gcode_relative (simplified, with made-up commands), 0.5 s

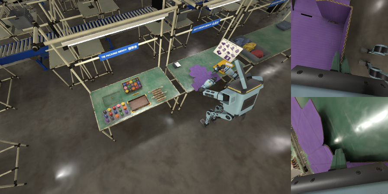R 651 -191 840, 35 55 -76, -17 -76 -63, 0. L 448 -13 833, 13 -38 -92, -99 -1 -14, 3. Base. Camera -235 1539 2548, 48 -20 -85, -43 -90 -4

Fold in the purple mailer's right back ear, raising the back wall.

T1 G91 G1 X-0.5 Y57.9 Z21.0 A-12.6 B4.0 C-3.3 S0.0
T2 G91 G1 X2.8 Y0.2 Z7.3 A0.0 B6.5 C0.1 S0.2
